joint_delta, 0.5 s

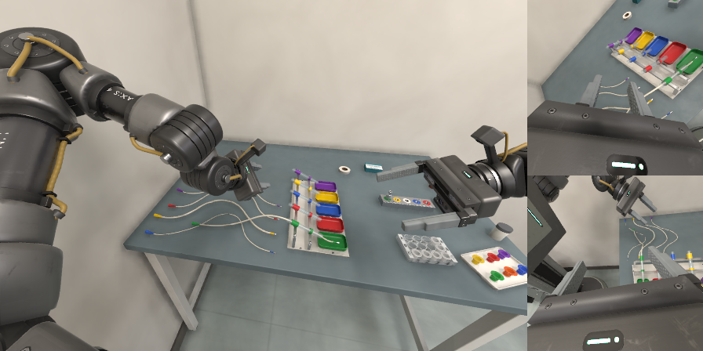R joints 83 44 -58 102 -57 43 -118, 486 -101 286, -24 90 -37, 95 29 10, 110. L joints 124 36 -115 138 -64 -41 -47, 551 194 215, 81 -18 -56, -53 -63 -57, 46. Torso joints 652. Camera 132 31 544, 76 28 -58, 35 -94 0

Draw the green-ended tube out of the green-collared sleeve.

L427447469531495450348500
